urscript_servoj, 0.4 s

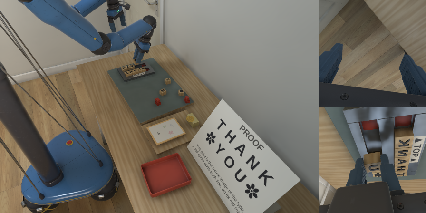R joints -7 30 63 14 -107 25, 550 -105 78, -27 20 -94, -28 -95 -12, 27. L joints -7 29 82 2 -106 118, 612 143 159, 9 -4 -100, -93 -35 -7, 94. Torso joints 740. Camera -132 -1029 817, 49 52 -70, 73 -68 0
servoj([-0.1220, 0.5287, 1.0928, 0.2474, -1.8677, 0.4338]) # right
rq_move(183) # right
servoj([-0.1240, 0.4994, 1.4361, 0.0309, -1.8415, 2.0654]) # left
rq_move(0) # left
set_torso([0.740])

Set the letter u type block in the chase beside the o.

servoj([-0.1231, 0.5361, 1.0160, 0.2430, -1.8000, 0.4187]) # right
rq_move(255) # right
